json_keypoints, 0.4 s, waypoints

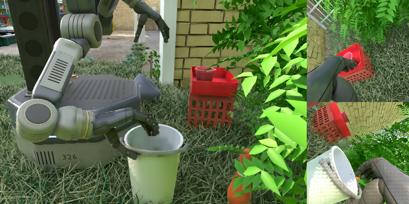R 239 -418 242, 66 -5 -75, 61 61 50, 57, tips 15 11 124, 21 82 125, 4 83 125, -12 83 122, -28 86 109. L 296 -17 452, 0 0 -100, -100 0 0, 96, tips 15 12 123, 21 -106 124, 4 -106 125, -13 -107 122, -28 -104 102. Camera 224 -860 530, 9 92 -37, 100 -9 1
{"right": {"points": [159.6, -411.5, 331.6, 215.6, -441.3, 222.8, 262.4, -394.2, 261.0], "thumb": [14.8, 10.9, 124.2], "index": [21.0, 82.3, 125.3], "middle": [4.0, 82.8, 125.3], "ring": [-12.4, 83.3, 121.7], "little": [-27.5, 85.6, 109.0]}, "left": {"points": [295.9, -17.7, 571.5, 237.6, -17.4, 451.7, 353.6, -17.5, 451.4], "thumb": [15.0, 12.0, 123.1], "index": [21.1, -105.7, 124.2], "middle": [4.0, -106.2, 125.3], "ring": [-12.6, -106.9, 121.5], "little": [-28.2, -104.4, 102.2]}}

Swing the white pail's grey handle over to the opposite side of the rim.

{"right": {"points": [180.8, -374.7, 380.2, 223.9, -417.1, 269.7, 268.1, -358.4, 290.9], "thumb": [15.1, 11.5, 124.4], "index": [21.0, 82.9, 125.2], "middle": [4.0, 82.9, 125.9], "ring": [-12.5, 82.7, 121.7], "little": [-27.5, 86.0, 108.7]}, "left": {"points": [295.7, -17.5, 571.4, 237.5, -17.4, 451.5, 353.5, -17.5, 451.3]}}
